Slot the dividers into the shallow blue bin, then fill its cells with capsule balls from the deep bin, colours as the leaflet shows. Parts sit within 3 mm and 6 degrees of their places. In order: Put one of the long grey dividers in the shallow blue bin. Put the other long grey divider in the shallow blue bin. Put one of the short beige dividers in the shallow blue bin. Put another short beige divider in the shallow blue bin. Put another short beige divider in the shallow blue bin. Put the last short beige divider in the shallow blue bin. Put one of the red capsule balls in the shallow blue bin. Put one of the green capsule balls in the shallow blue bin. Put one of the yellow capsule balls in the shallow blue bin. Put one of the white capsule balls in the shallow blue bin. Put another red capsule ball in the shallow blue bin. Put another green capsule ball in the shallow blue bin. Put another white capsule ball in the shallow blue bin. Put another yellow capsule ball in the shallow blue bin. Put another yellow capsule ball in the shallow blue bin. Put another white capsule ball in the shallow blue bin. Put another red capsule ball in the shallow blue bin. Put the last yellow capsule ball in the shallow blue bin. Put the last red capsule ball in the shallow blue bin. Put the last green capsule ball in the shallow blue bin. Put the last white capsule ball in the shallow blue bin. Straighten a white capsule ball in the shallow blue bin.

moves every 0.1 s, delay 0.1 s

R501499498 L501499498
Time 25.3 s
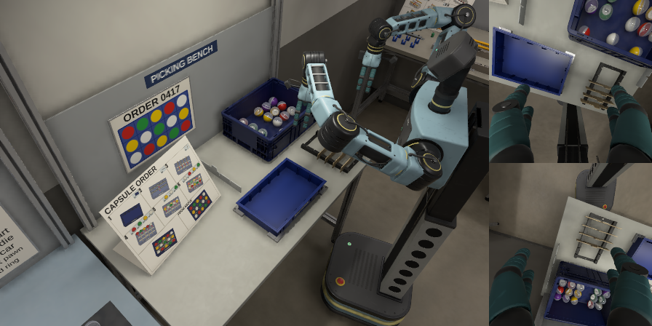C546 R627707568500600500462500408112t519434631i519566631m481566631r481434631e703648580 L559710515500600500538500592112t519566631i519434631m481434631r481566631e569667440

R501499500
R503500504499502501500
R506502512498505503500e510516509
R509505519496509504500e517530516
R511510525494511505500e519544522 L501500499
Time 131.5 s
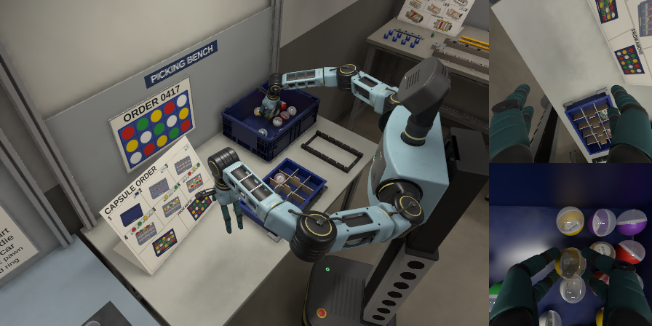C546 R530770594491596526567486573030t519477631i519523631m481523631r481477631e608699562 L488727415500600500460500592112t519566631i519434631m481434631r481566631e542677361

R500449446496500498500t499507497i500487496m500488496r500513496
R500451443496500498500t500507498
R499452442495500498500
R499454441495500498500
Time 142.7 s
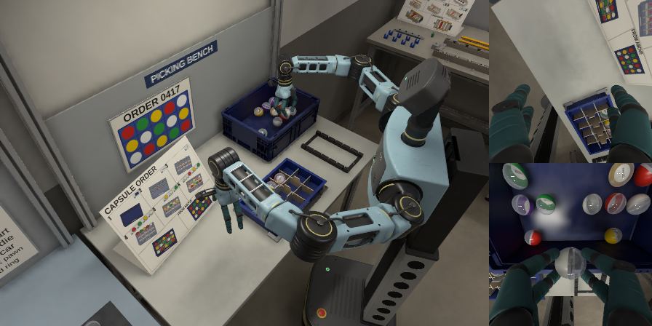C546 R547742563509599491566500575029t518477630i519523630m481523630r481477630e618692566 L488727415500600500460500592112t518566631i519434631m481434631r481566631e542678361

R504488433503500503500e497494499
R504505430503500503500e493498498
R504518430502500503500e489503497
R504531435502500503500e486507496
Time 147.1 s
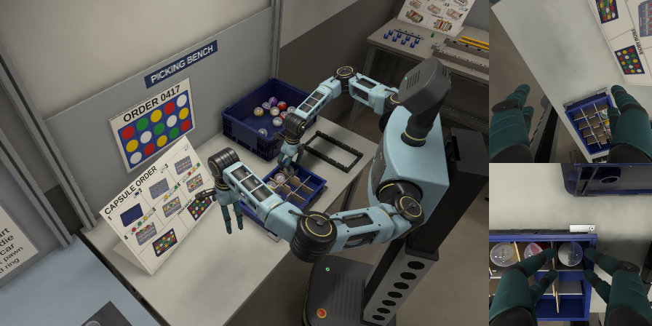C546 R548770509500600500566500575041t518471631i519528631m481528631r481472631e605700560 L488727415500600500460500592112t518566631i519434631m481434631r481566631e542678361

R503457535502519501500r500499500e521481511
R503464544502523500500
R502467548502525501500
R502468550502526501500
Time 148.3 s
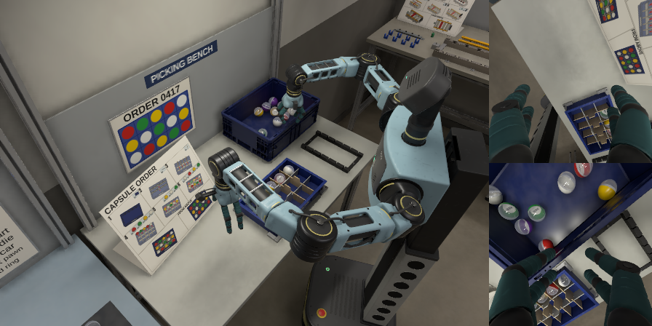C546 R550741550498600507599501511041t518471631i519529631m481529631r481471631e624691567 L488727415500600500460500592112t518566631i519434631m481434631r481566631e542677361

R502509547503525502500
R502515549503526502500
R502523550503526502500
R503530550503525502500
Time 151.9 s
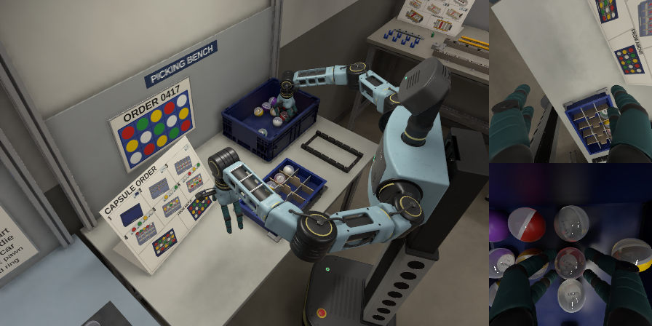C546 R551777599502599514575507434033t518476631i519525631m481525631r481475631e619700565 L488727415500600500460500592112t518566631i519434631m481434631r481566631e542678361

Rt500501500i500499500m500498500r500502500
Rt500505499i500493498m500493498r500507498
Rt500508498i500488497m500487497r500513497
R500487497t500509498i500486496m500486496r500514496
R499466494
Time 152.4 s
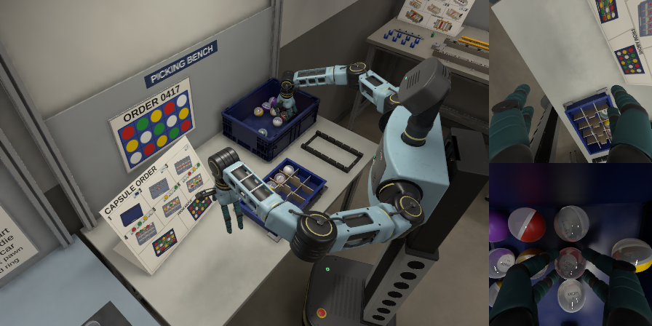C546 R551777599502599514575507434030t519477631i519523631m481523631r481477631e619700565 L488727415500600500460500592112t518566631i519434631m481434631r481566631e542678361

R496451483
R491450466499500500500
R486456451
R483462441498500500500
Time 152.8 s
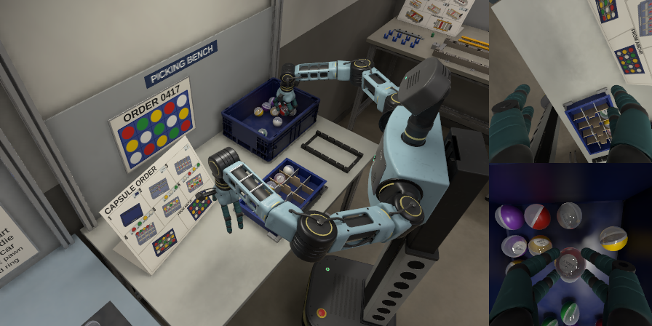C546 R549763593502599513575508434029t519478631i519523631m481523631r481477631e621697566 L488727415500600500460500592112t518566631i519434631m481434631r481566631e542678361

R481465438498500500500
R481466436497500500500
R481467436e479489494 Le499500502
R482467436
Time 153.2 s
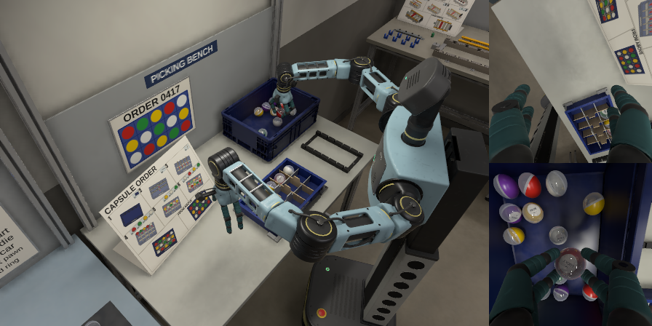C546 R542752573501599512575507434029t519478631i519523631m481523631r481477631e619694566 L488727415500600500460500592112t519566631i519434631m481434631r481566631e542678361

R481470435497500500500
R481474433
R480480431497500500500
R480486430
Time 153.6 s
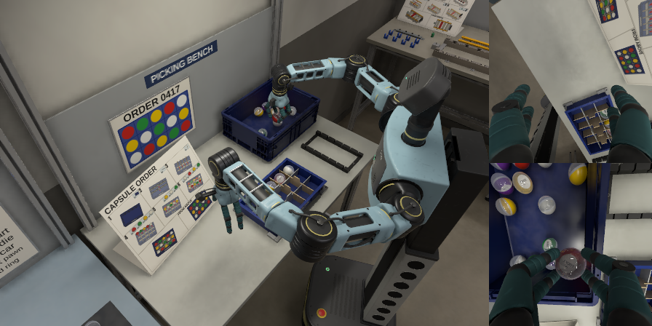C546 R536743553501600510575506434029t519478631i519523631m481523631r481477631e612691564 L488727415500600500460500592112t518566631i519434631m481434631r481566631e542678361

R479492430497500500500
R479496430
R479499430497500500500
R480502430497499501500e462498471
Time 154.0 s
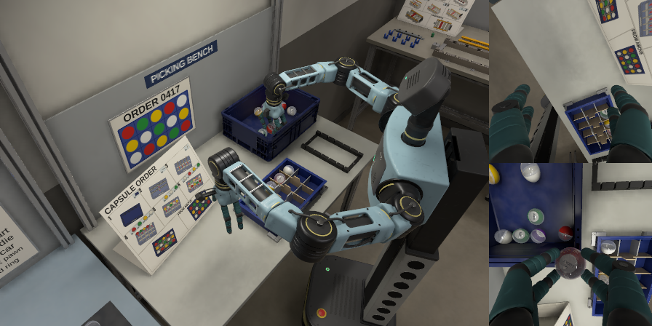C546 R529741530502600508575504434029t519478631i519523631m481523631r481477631e600690558 L488727415500600500460500592112t519566631i519434631m481434631r481566631e542678361

R480506431
R480512432497500501500
R481519433
R481526435497500501500
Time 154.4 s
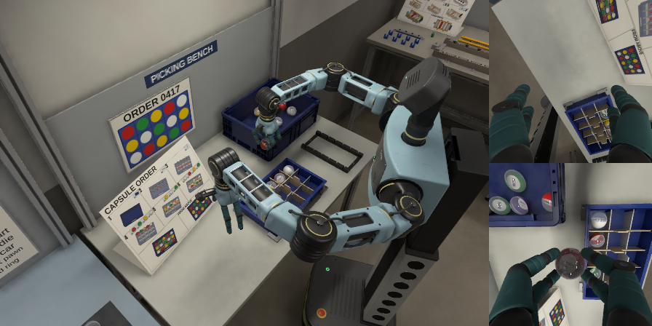C546 R522743508501600505575502434029t519478631i519523631m481523631r481477631e588690548 L488727415500600500460500592112t518566631i519434631m481434631r481566631e542677361

R482530437
R482533438
R482533439498500501500
R482534439498500502500
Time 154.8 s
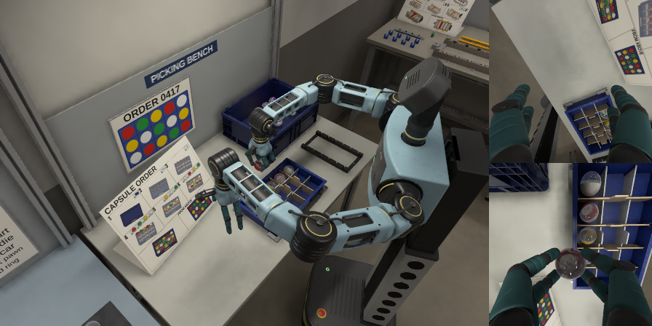C546 R515752488502600503575501434029t519478631i519523631m481523631r481477631e577694534 L488727415500600500460500592112t518566631i519434631m481434631r481566631e542677361

R482534439497500502500
R482534439
R486528449
R492518468
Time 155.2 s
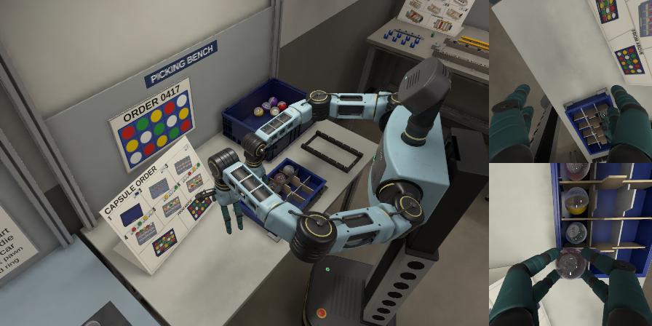C546 R509763468502600501575499434029t519478631i519523631m481523631r481477631e571700516 L488727415500600500460500592112t518566631i519434631m481434631r481566631e542677361

hold
hold
hold
R501499501499500501500
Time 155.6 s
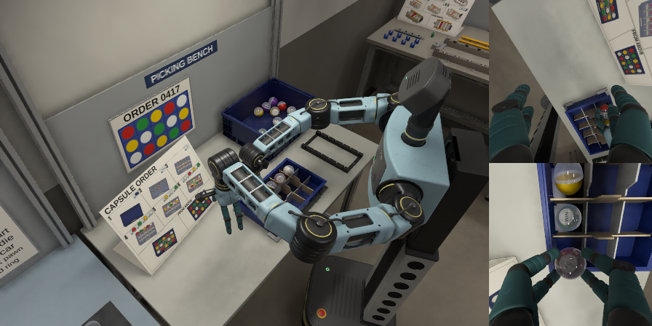C546 R508767462500600501575500434029t519478631i519523631m481523631r481477631e569702506 L488727415500600500460500592112t518566631i519434631m481434631r481566631e542677361

R501500501
R501507501
R502514503
R502517503
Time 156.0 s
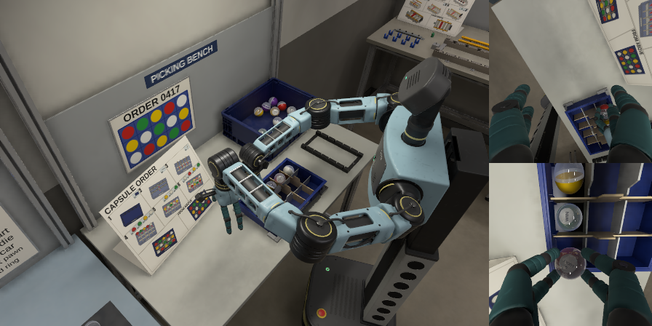C546 R507768462500600500575500434029t519478631i519523631m481523631r481477631e569702507 L488727415500600500460500592112t518566631i519434631m481434631r481566631e542677361

R502515503
hold
R502504501
hold
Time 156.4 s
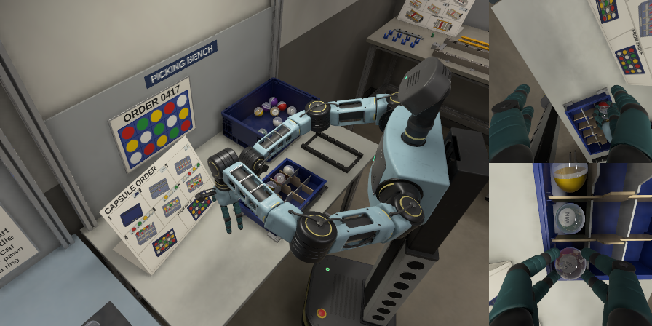C546 R507772462500600500575500434029t519478631i519523631m481523631r481477631e570704506 L488727415500600500460500592112t519566631i519434631m481434631r481566631e542677361

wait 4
R502500501
R503500502
hold
hold
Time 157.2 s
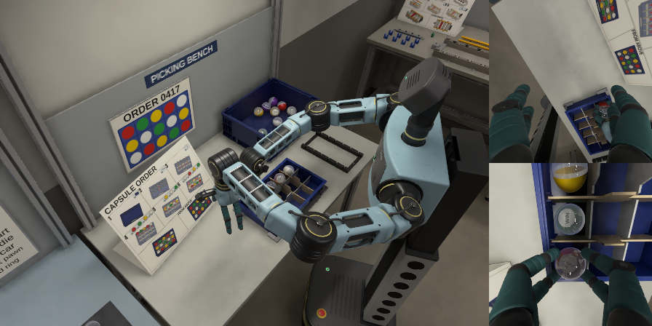C546 R508773463500600500575500434029t519478631i519523631m481523631r481477631e570705507 L488727415500600500460500592112t519566631i519434631m481434631r481566631e542677361

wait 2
Rt500505499i500492498m500492498r500508498
Rt500501500i500498500m500498500r500502500
Rt500498500i500502500m500502500r500498500
Rt500496500i500504500m500504500r500496500
Rt500495500i500504500m500505500r500495500
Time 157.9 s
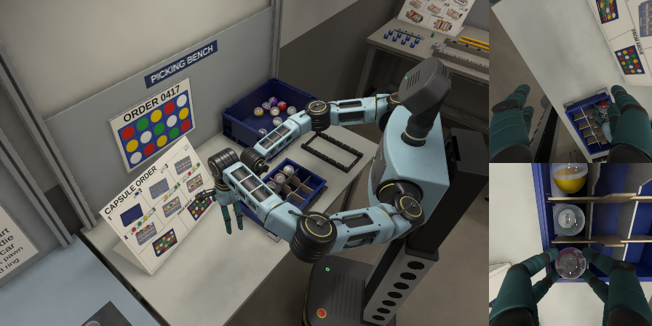C546 R508773463500600500575500434032t519476631i519524631m481525631r481475631e570705507 L488727415500600500460500592112t519566631i519434631m481434631r481566631e542677361

hold
Ri500503500m500502500r500498500
Rm500501500r500499500
R502492501t500499500
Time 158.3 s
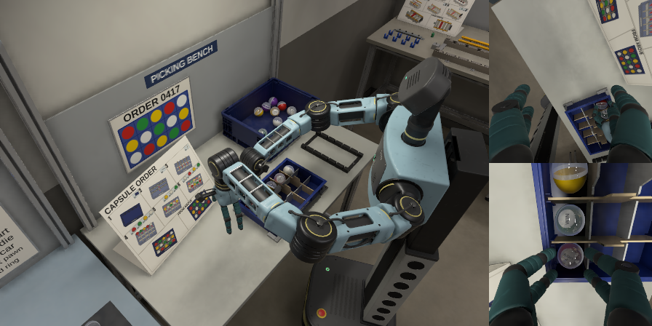C546 R508773463500600500575500434040t519472631i519528631m481528631r481472631e570705507 L488727415500600500460500592112t518566631i519434631m481434631r481566631e542677361

R502471503r500499500
R503452509499500501500
R506446527499500503500
R510451545498500505500
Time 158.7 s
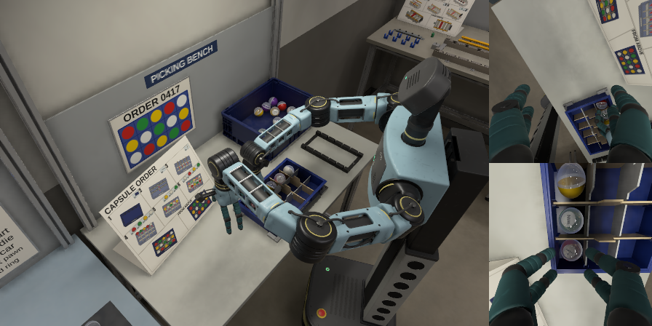C546 R508764464499600500575500434042t519471631i519529631m481529631r481471631e570702510 L487727415500600500460500592112t519566631i519434631m481434631r481566631e542677361

R512458559498500506500
R513462565497500507500
R513464567497500506500
R513467568497500507500
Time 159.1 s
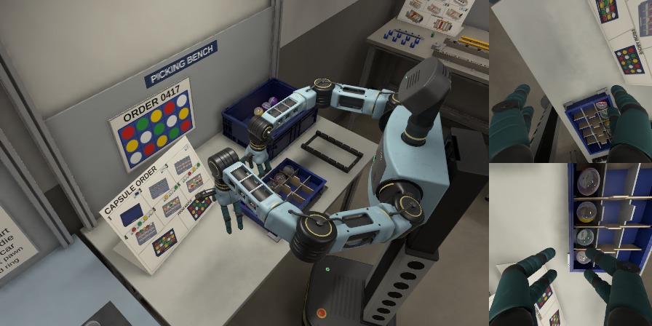C546 R511750482491600497575504434042t519471631i519529631m481529631r481471631e575695529 L488727415500600500460500592112t518566631i519434631m481434631r481566631e542677361

R514473570498500507500
R514480572498500507500
R515488574498500507500
R515494575497500507500
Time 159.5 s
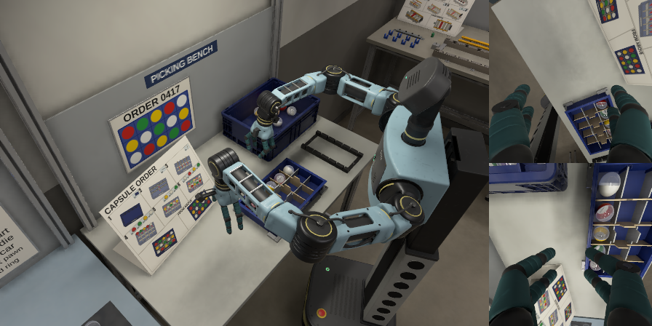C546 R515742504483598494574509434042t519471631i519529631m481529631r481471631e587692547 L488727415500600500460500592112t518566631i519434631m481434631r481566631e542677361

R515498575497500508500
R514499575497500508500
R514500575498501508500
R514502574498501508500
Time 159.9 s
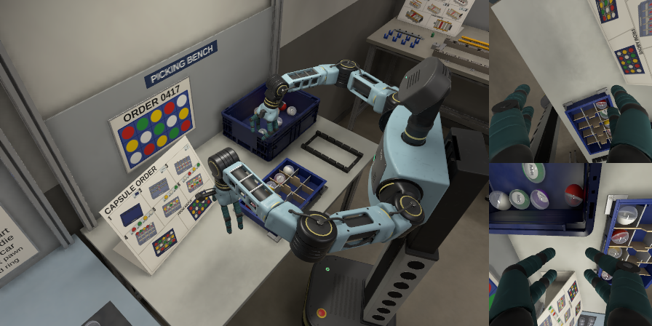C546 R519741528474596490573513433042t519471631i519529631m481529631r481471631e603693559 L488727415500600500460500592112t518566631i519434631m481434631r481566631e542677361

R514509573498500508500
R513519568498500508500
R512536558498500507500
R510549548
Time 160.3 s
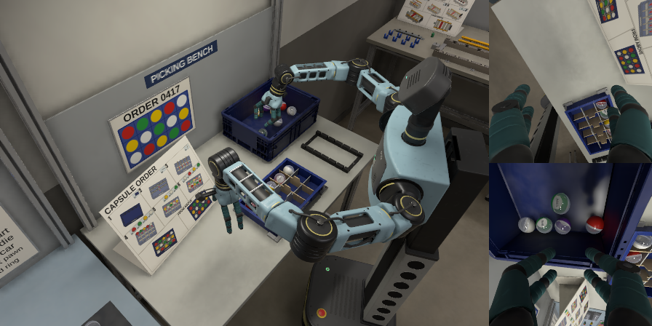C546 R522745551466593488572517433042t519471631i519529631m481529631r481471631e616695565 L488727415500600500460500592112t518566631i519434631m481434631r481566631e542677361

R508560538499501504500e510515501
R506559529500501504500e504513500
R505543518
hold
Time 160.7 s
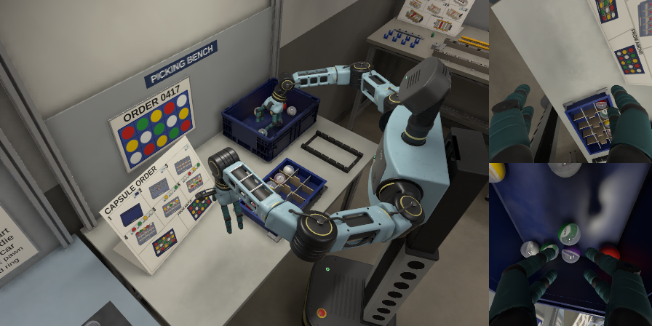C546 R524763563462591486571519432042t519471631i519529631m481529631r481471631e621700566 L488727415500600500460500592112t519566631i519434631m481434631r481566631e542677361

R502507502
hold
hold
hold
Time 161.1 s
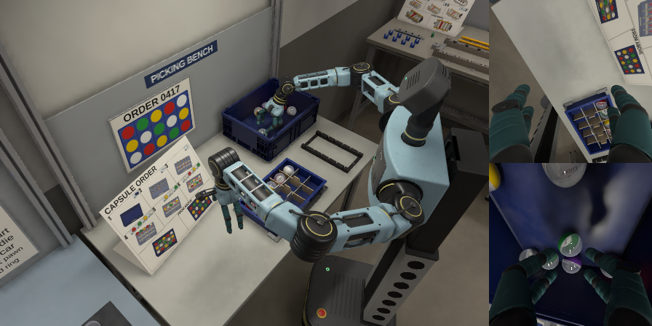C546 R525766565461591487570521432042t519471631i519529631m481529631r481471631e622701566 L488727415500600500460500592112t519566631i519434631m481434631r481566631e542678361

hold
hold
R500499497
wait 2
R500499498
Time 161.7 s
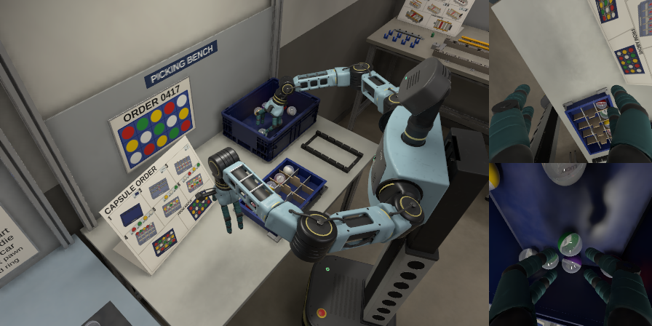C546 R524766565461591487570521432042t519471631i519529631m481529631r481471631e621701566 L488727415500600500460500592112t519566631i519434631m481434631r481566631e542678361

hold
hold
hold
R496510498t500493500i500507500m500507500r500493500
R491520496500499499500
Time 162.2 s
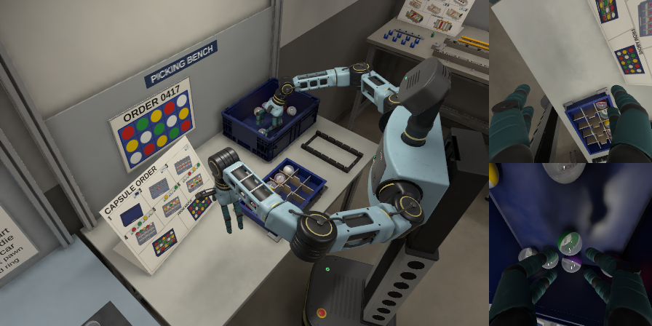C546 R524766564461591487570521432042t519471631i519529631m481529631r481471631e621701566 L488727415500600500460500592112t518566631i519434631m481434631r481566631e542678361

R490523496
R491519496
R494514497
R496511497m500501500
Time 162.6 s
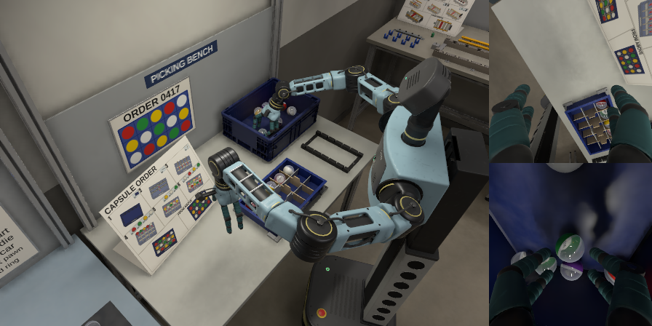C546 R521773563462592486571519433055t519464631i519535631m481535631r481465631e617704564 L488727415500600500460500592112t518566631i519434631m481434631r481566631e542678361

hold
R500504499
hold
hold
